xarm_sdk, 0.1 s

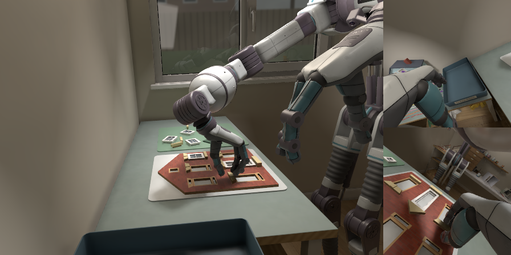R 640 60 53, -1 0 -100, -99 10 1, 22, tips 22 37 153, 30 79 155, 6 79 155. L 673 484 287, 0 0 -100, -100 0 0, 119, tips 21 13 152, 30 -130 154, 6 -130 154. Base. Camera 977 780 418, -28 -92 -26, -95 30 -5
right.set_servo_cartesian([639.9, 59.6, 53.4, 179.5, 0.1, -96.0])
right.set_gripper_position(160)
right.move_thumb(21.6, 36.6, 153.5)
right.move_index(29.6, 79.3, 154.6)
right.move_middle(5.8, 79.4, 154.8)
left.set_servo_cartesian([673.3, 483.8, 286.9, -180.0, 0.0, -89.9])
left.set_gripper_position(850)
left.move_thumb(21.4, 13.5, 151.9)
left.move_index(30.0, -129.6, 153.6)
left.move_middle(5.8, -130.1, 154.5)
base.move(0.0, 0.0, 0.0)

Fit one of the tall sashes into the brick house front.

right.set_servo_cartesian([637.9, 52.1, 58.9, 179.5, 0.1, -96.7])
right.set_gripper_position(162)
right.move_thumb(21.5, 36.7, 153.5)
right.move_index(29.8, 79.4, 155.0)
right.move_middle(5.8, 79.9, 154.7)
left.set_servo_cartesian([673.0, 483.5, 286.8, -180.0, 0.0, -90.0])
base.move(0.1, -0.1, 0.0)
